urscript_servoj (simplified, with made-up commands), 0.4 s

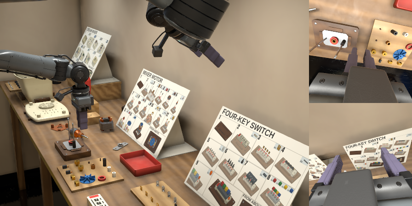R joints 28 62 -46 132 -56 -71 136, 471 -281 480, 74 -16 -65, -28 -95 -9, 94. L joints -8 6 0 85 -24 -76 10, 367 255 144, 1 0 -100, -25 -97 0, 18. Torso joints 758. Base. Camera -417 -1061 720, 63 72 -31, 75 -66 0
right: servoj([0.4907, 1.0736, -0.8014, 2.3108, -0.9767, -1.2441, 2.3804])
right: rq_move(0)
left: servoj([-0.1325, 0.1018, -0.0009, 1.4851, -0.4227, -1.3230, 0.1744])
left: rq_move(207)
set_torso([0.758])
set_base([0.000, 0.000, 0.0000])

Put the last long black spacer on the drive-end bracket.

left: servoj([-0.0165, 0.0973, -0.2770, 1.2384, -0.2297, -1.1799, 0.2415])
left: rq_move(188)
set_base([0.000, 0.000, 0.0003])
